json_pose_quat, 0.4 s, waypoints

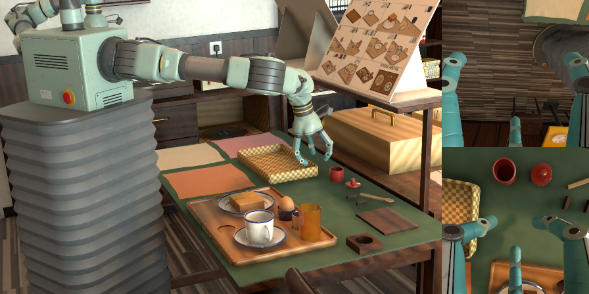R 457 -521 107, 22 -9 -97, -79 -61 -12, 56, tips 0 -38 146, 30 17 146, -31 18 146. L 392 343 389, 0 0 -100, 0 -100 0, 142, tips 0 82 147, 71 -41 147, -71 -41 147. Base. Camera -1070 -1406 702, 74 60 -30, 62 -78 -6
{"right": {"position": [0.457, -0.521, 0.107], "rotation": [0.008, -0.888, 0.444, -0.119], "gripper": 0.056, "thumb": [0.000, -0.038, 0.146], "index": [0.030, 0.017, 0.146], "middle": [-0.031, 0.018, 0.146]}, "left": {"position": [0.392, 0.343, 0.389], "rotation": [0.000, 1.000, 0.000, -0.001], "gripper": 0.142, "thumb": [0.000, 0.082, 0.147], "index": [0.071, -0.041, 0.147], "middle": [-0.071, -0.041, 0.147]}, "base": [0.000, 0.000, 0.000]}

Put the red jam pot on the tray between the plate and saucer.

{"right": {"position": [0.552, -0.540, 0.070], "rotation": [0.012, -0.878, 0.436, -0.199], "gripper": 0.064, "thumb": [0.000, -0.040, 0.147], "index": [0.035, 0.020, 0.146], "middle": [-0.034, 0.020, 0.146]}, "left": {"position": [0.393, 0.343, 0.389]}}
